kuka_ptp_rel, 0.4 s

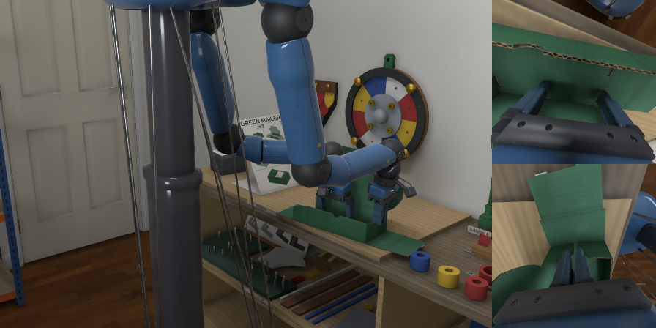R joints -8 8 86 9 -91 -99, 489 -125 80, 4 16 -99, -95 -29 -9, 11. L joints -31 6 82 -10 -80 49, 456 31 45, 20 7 -98, -30 95 1, 94. Torso joints 783. Base. Camera -583 -1170 685, 48 83 -29, 86 -50 0

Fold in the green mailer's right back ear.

R: PTP_REL {A1 0.01, A2 0.09, A3 -0.16, A4 0.00, A5 0.03, A6 -0.02}
R: GRIP(12.6)
L: PTP_REL {A1 -2.28, A2 -6.75, A3 20.49, A4 1.17, A5 -14.19, A6 0.17}
